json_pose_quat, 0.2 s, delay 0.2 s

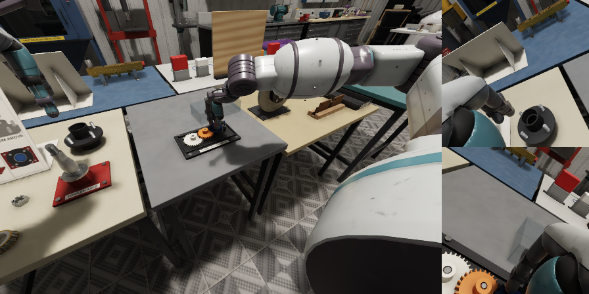R 642 -420 72, 4 2 -100, 97 -26 3, 13, tips 21 39 153, 30 73 155, 6 73 154. L 798 -5 262, 0 0 -100, -100 0 0, 119, tips 22 14 152, 30 -130 154, 6 -130 154. Base. Camera 234 -58 444, 52 -51 -68, -70 -72 0
{"right": {"position": [0.642, -0.420, 0.072], "rotation": [0.002, 0.792, 0.610, 0.021], "gripper": 0.013, "thumb": [0.021, 0.039, 0.153], "index": [0.030, 0.073, 0.155], "middle": [0.006, 0.073, 0.154]}, "left": {"position": [0.798, -0.005, 0.262], "rotation": [0.000, -0.707, 0.707, 0.000], "gripper": 0.119, "thumb": [0.022, 0.014, 0.152], "index": [0.030, -0.130, 0.154], "middle": [0.006, -0.130, 0.154]}, "base": [0.000, 0.000, 0.000]}

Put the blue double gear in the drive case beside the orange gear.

{"right": {"gripper": 0.016, "thumb": [0.021, 0.037, 0.153], "index": [0.030, 0.075, 0.155], "middle": [0.006, 0.074, 0.154]}}
